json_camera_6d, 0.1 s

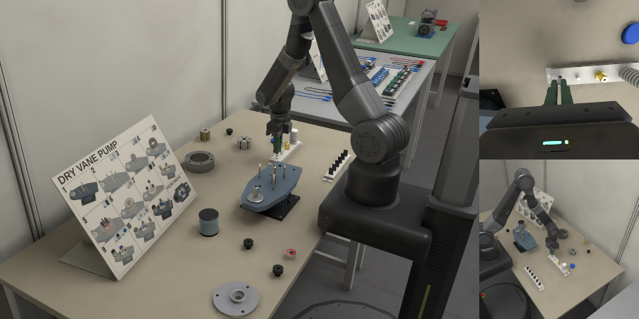R 138 -38 1611, -1 88 48, 49 -41 77, 6. Base. Camera 799, 1 -88 -48
{"arm": {"position": [0.138, -0.038, 1.611], "rotation": [-0.872, -0.247, 0.424, 0.490, -0.414, 0.767], "gripper": 0.006}, "base": [0.000, 0.000, 0.000]}

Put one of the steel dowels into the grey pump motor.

{"arm": {"position": [0.133, -0.058, 1.561], "rotation": [-0.872, -0.244, 0.425, 0.490, -0.413, 0.768], "gripper": 0.000}, "base": [0.000, 0.000, 0.000]}
